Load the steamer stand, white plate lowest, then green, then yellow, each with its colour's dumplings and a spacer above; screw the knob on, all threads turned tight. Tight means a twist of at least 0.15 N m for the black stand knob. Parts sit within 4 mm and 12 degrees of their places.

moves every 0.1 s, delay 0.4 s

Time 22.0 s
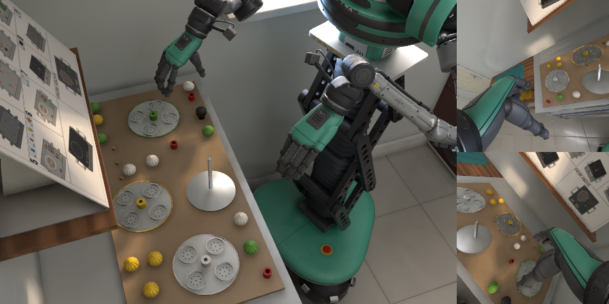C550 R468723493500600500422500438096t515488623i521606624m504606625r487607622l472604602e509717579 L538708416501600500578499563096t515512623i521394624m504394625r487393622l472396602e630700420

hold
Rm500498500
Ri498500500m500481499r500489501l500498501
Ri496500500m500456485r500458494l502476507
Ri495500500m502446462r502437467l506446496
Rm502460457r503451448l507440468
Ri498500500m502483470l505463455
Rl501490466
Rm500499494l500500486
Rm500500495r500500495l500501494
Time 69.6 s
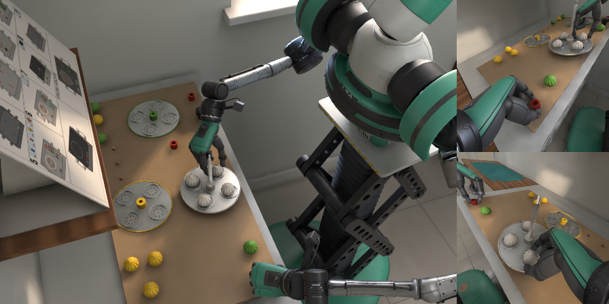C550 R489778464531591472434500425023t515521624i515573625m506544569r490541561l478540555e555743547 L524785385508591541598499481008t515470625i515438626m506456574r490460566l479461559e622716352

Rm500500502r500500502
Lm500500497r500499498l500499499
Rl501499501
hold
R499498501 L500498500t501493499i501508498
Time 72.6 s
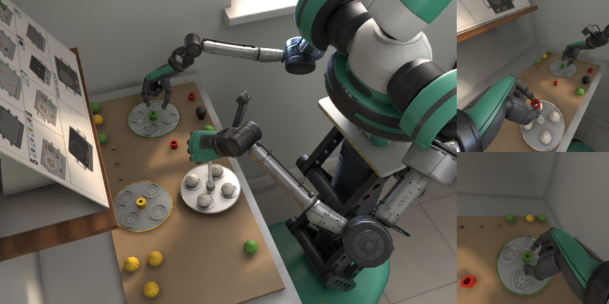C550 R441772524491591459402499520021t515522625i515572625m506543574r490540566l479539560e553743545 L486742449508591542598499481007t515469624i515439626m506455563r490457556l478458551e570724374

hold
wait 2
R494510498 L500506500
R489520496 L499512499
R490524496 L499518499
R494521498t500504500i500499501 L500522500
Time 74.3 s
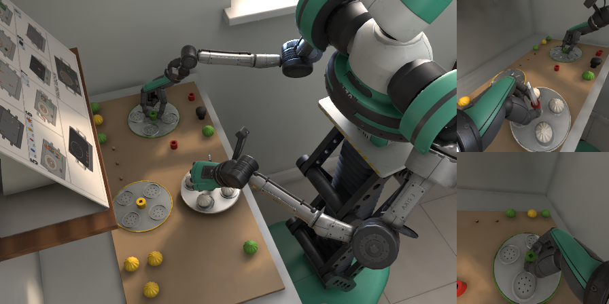C550 R437782523491591459402499520012t515527625i515564626m506543574r490540566l479539560e551744543 L486775449509591541598499481007t515469625i515439626m506455563r490457556l478458551e577733378

Rm500500497r500500497 Lt500501500i500499500
Rm500500497r500500497l500500498 Lt500502500i500498500
Rm500500497r500500497l500500498 Lt500502500i500498500
Lt500505499i499494499m500500502r500501501l500501501
Rm500500497r500501497l500501498 Lm500499504r500501504
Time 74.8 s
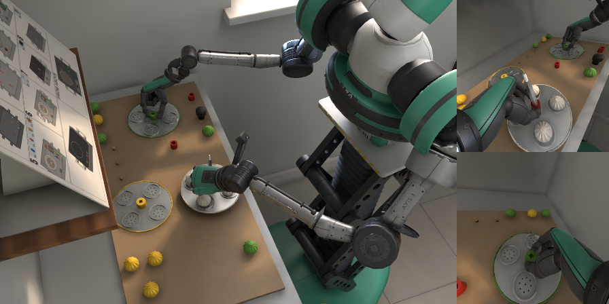C550 R437782523491591459402499520010t515528624i516563625m506544569r490540561l479540555e551744543 L486776449508591541598500481010t515471625i515437626m506455563r490457556l478458551e577733379

Lt500502500i500496500m500501505l500501503
Rm500500497l500501498 Lm500502507r500501507l501502506
Lm500501506
Rm500501498r500501499 Lm500500505r500501505l500500503
Ll500500502
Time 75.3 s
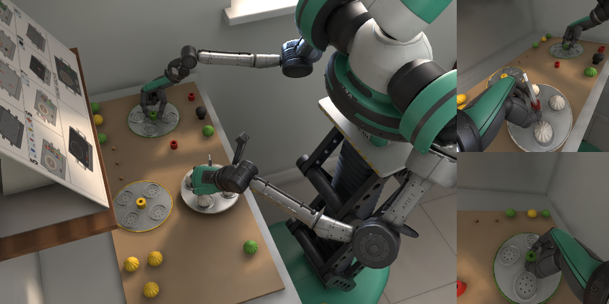C550 R437782523491591459402499520010t515529624i516563625m507544565r490541558l478541553e550744543 L486776449508591541598500481018t515476624i515431625m506455566r490459559l478459553e577733379

hold
Rt502518495r499501499l500501499 Lm500500501
R500497500 L500498499
R501486499500498500500 L499490493
R503475496500495500500 L498481486
R509470486500490500500 L500481477e502489483
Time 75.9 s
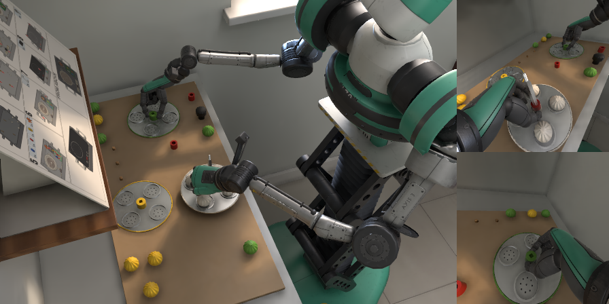C550 R437782523491591459402499520010t515529624i516563625m507545563r490542556l478542551e550744543 L486776449508591541598500481017t515475625i515431626m507456574r490460566l478461559e577733379

R515470476500486500500 L503486469t500502500i500498500
R520472469500483500500 L511493464t500507500i500493500
R521473467500481500500 L519499462t500507500
R522473466499481500500t503518495r500501500 L528504462
R522473466499481500500 L533507461
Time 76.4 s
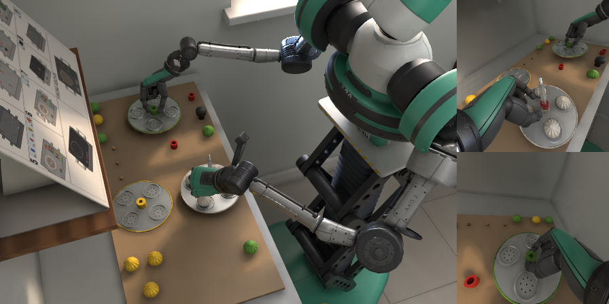C550 R442770515498591458400499504010t515529624i516563625m507545563r490542556l478542551e550742546 L486768438508591541598500482018t515476625i515430626m507456574r490460566l478461559e579729372

R522473466500481500500 L535508460
R521473466500481500500 L535508460
R522474465499481499500 L535509461500500499500
R521474465499481499500 L533509462
R521474466500481500500 L527507468
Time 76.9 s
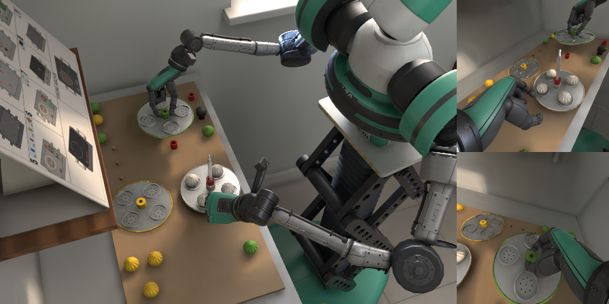C550 R453757499510591460404499473010t515529624i516563625m507545563r490543556l478542551e548739550 L500771419508591541598500482027t515482625i515424626m507456574r490460566l478461559e597725360

R522474466500481500500 L520504477
R522477465499481500500 L510502488
R522481464499482500500 L503501496
R523488462500482499500
R525494461500481500500
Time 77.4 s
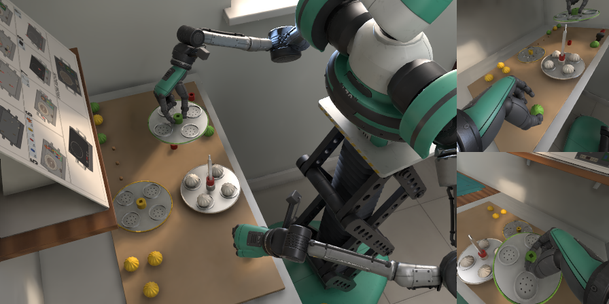C550 R466743479525591467421500439010t515529624i516563625m507545563r490543556l478542551e539736551 L516774401508591541598499482027t515482625i515424626m507456574r490460566l478461559e614717352

R526497460499481500500e484503480
R525499461499483500500e486504477
R521500467500486500500
R515500476500489500500
R508499487
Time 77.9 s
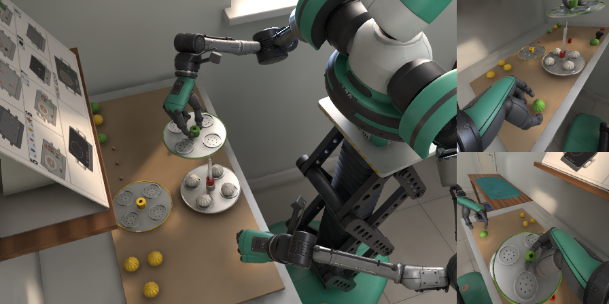C550 R479739459535591477446500416010t515529624i516563625m507545563r490543556l478542551e528735544 L516775401509591541598499482027t515482625i515424626m507456574r490460566l478461559e615717352

Rt504518494
hold
hold
hold
hold
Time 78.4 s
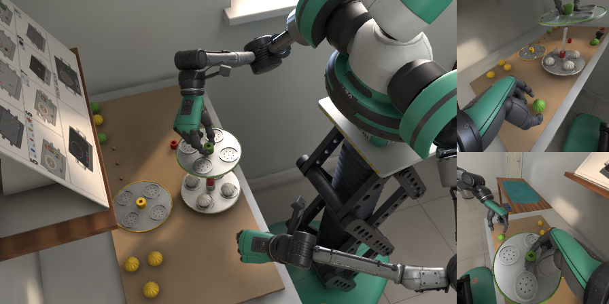C550 R485739451538591482457500410010t516529624i516563625m507545563r490543556l478542551e524736537 L516775401509591541598499482027t515482625i515424626m507456574r490460566l478461559e615717352

hold
hold
Rt501518495
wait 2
R501501500
R501503500500500502500
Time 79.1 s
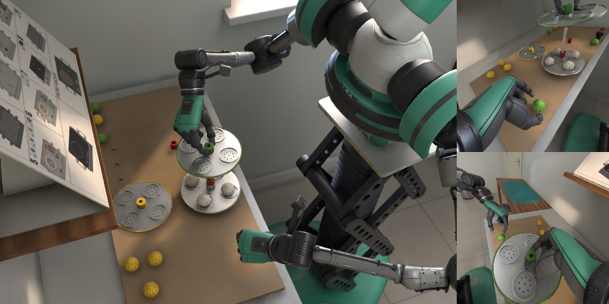C550 R485739451538591482456500410010t517529624i516563625m507545563r490543556l478542551e524736538 L516774401509591541598499482027t515482625i515424626m507456574r490460566l478461559e615717352

R501504500500500503500
R501505500500501503500
R500505500
R500505500
R500506500
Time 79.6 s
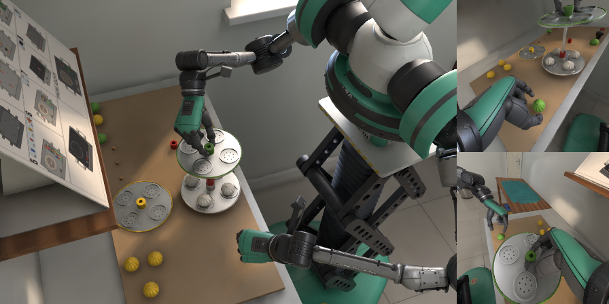C550 R485741451535592482456499410010t516529624i516563625m507545563r490543556l478542551e525736538 L516774401509591541598499482027t515482625i515424626m507456574r490460566l478461559e615717352

R500506500
R500505500
R500505500
R501505500
R501505501
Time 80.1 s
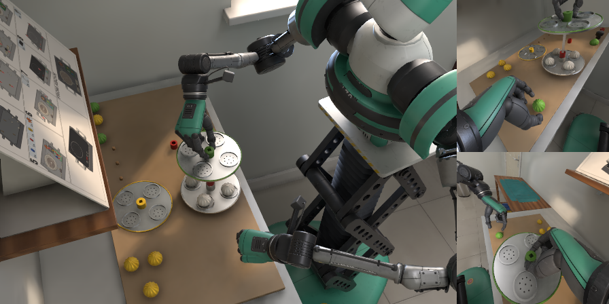C550 R485744451534592482456499410010t516529624i516563625m507545563r490543556l478542551e527737539 L516775401509591541598499482027t515482625i515424626m507456574r490460566l478461559e615717352

R500505500
R499505500
R500505500
R500505500
R500505500
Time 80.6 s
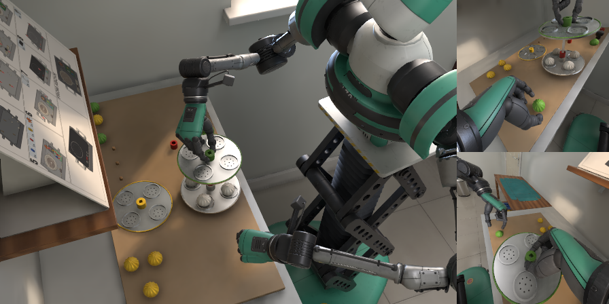C550 R485747451534592482456499410010t516529624i516563625m507545563r490543556l478542551e528738540 L516774401509591541598499482027t515482625i515424626m507456574r490460566l478461559e615717352

hold
hold
hold
R500510500
R500521500
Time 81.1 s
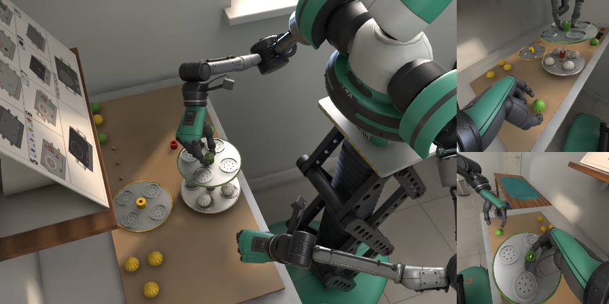C550 R485750451534592482456499410010t516529624i516563625m507545563r490543556l478542551e529738540 L516774401509591541598499482027t515482625i515424626m507456574r490460566l478461559e615717352

R501531500500499500500
R500534500
R500530500
R500522500
R500513501
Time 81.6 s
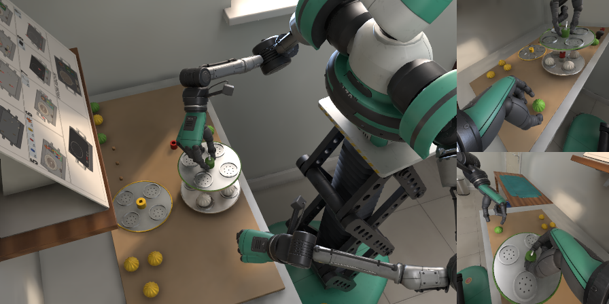C550 R485759451534592482456499410010t516529624i516563626m507545563r490543556l478542551e532739540 L516774401509591541598499482027t515482625i515424626m507456574r490460566l478461559e615717352

R500506500t502514497i502487496
Rt500505499i500495499
Rt500499500i500501500
Rt500499500i500501500
Rt500498500i500502500
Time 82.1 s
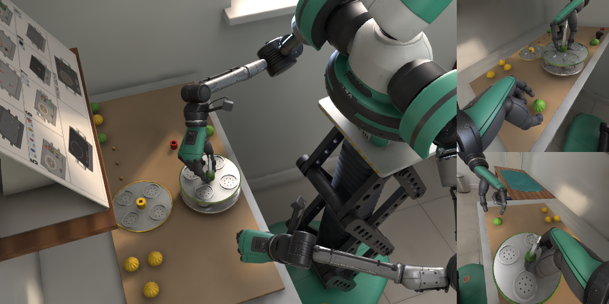C550 R485768451534592482456499410011t516529624i516563626m507545563r490543556l478542551e535740540 L516774401509591541598499482027t515482625i515424626m507456574r490460566l478461559e615717352

Rt500498500i500502500
Rt500495500i500505500m500500502r500499501l500499501
Rt500497500m500499506r500500503l501497503
Rr500499504l500499504
Rt499499500i499501500m500500506r500497505l501498504
Rm500500506r500498506l501499505
